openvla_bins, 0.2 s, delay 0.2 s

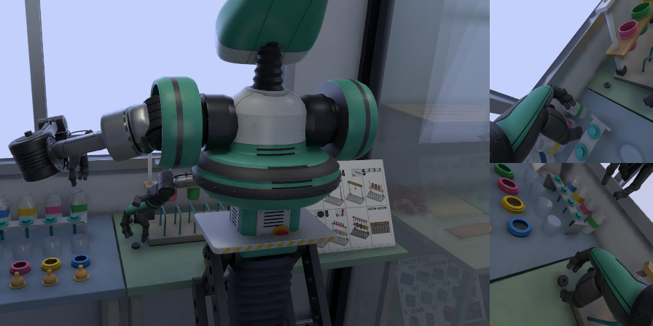R -338 227 1470, -7 95 32, -86 -22 47, 44, tips 15 17 124, 24 76 126, 7 77 125, -10 40 66, -21 39 59. L -525 50 1489, -5 95 30, -11 29 -95, 44, tips 15 -17 124, 24 -76 125, 6 -76 125, -10 -40 67, -21 -39 60. Base. Camera 724, 6 -95 -31

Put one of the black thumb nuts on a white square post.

127 133 131 127 127 130 112 128 128 128 128 127 128 128 127 128 128 128 128 128 128 128 128 128 128 128 128 128 117 128 128 128 128 128 128 128 128 128 128 128 128 128 128 128 128 128 128
